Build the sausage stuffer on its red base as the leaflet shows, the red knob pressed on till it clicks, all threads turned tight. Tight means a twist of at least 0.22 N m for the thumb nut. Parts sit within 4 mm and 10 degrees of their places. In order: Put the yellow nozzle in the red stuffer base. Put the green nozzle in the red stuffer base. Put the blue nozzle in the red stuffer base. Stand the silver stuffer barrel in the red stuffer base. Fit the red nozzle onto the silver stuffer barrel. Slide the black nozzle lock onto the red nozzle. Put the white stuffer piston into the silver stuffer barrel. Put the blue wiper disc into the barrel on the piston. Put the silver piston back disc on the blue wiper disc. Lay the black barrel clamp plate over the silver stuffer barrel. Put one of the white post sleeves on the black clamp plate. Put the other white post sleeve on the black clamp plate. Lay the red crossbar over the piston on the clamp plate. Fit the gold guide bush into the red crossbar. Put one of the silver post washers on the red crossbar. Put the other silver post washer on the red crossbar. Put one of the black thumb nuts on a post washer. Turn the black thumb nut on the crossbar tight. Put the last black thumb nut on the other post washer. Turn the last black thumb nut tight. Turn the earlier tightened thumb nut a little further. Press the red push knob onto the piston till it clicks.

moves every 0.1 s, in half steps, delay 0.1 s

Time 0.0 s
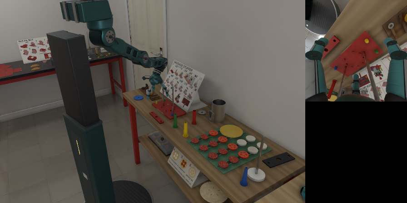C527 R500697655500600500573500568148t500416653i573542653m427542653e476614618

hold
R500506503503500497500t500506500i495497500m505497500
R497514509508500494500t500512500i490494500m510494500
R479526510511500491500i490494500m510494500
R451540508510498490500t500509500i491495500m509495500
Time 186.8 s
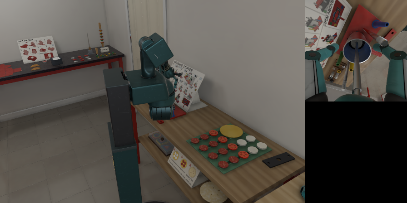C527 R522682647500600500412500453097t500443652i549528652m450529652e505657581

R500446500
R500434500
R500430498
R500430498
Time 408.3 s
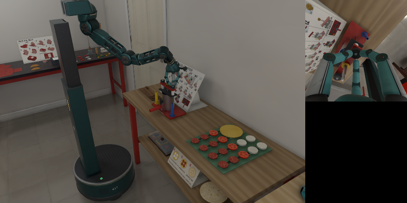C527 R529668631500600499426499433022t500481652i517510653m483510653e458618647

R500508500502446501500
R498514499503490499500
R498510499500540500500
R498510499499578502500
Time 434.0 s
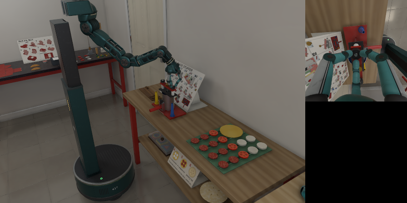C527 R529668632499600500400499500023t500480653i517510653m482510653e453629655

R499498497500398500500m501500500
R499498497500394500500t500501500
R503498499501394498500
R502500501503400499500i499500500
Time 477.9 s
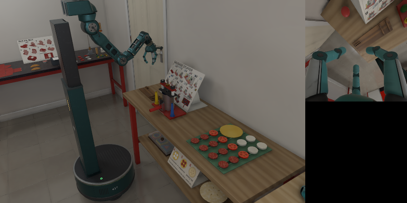C527 R493664749499600499432499427059t500462652i533519653m467519652e435642707

hold
hold
hold
hold
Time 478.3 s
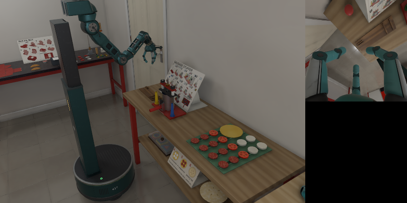C527 R493664751500600500432500427059t500462652i533519653m467519652e435642707

hold
R500508500e500510500
R500522500e500522500
R500536500e498536499
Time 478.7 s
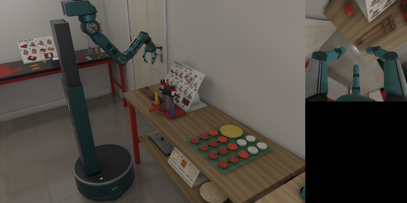C527 R493668751500600500431500427059t500462652i533519653m467519652e435644707

R500546500e496542498
R500550500e496544498
R500546500e496544498
R500542500e498542499
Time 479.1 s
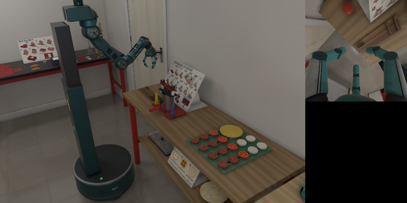C527 R493678751500600500432499427059t500462652i533519653m467519652e434654707

R500538500e500540500
R500538500e500540500
R500540500e500540500
R500540500e500540500
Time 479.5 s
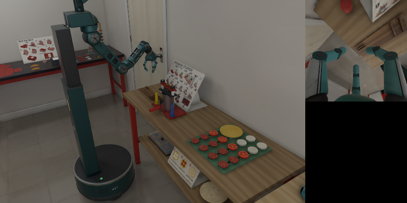C527 R493687751500600500432500427059t500462652i533519653m467519652e434663707

R500538500e500540500
R500538500e500540500
R500534500e502540501
R500524500e505534503
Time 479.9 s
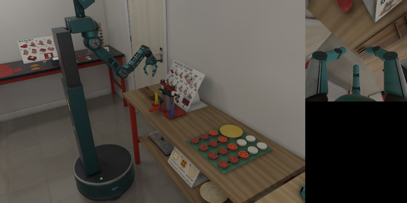C527 R493695751500600500432500427059t500462652i533519653m467519652e434671707

hold
R500502500
hold
hold
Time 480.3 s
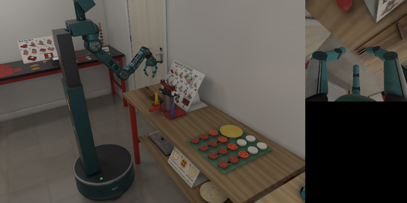C527 R493696751500600500432500427059t500462652i533519653m467519652e435673707

hold
R514508508
R533514520
R551520536
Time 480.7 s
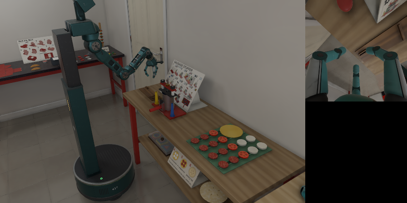C527 R498698754499600500431499427059t500462652i533519653m467519652e437672709

R560524548
R567522549501506498500
R567518540502510496500
R556516519502508496500
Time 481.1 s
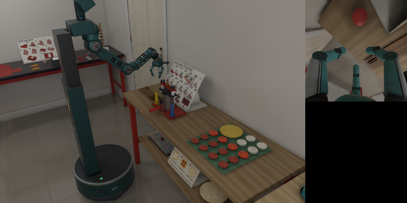C527 R511702762499600499429499430059t500462652i533519653m467519652e445662715

R544514499
R537514486501502498500
R535514482
R535514482
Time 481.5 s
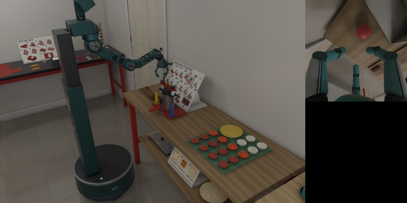C527 R520706760500600500427500431059t500462652i533519653m467519652e451656715

R533516481
R529514484
R525512486
R519508490
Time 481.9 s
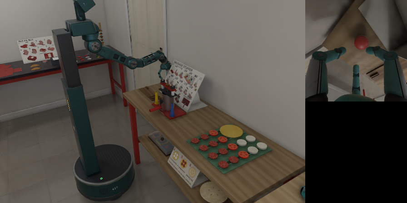C527 R526709756500600500427500431059t500462652i533519653m467519652e455652713

R510506494
hold
hold
hold
R501500498
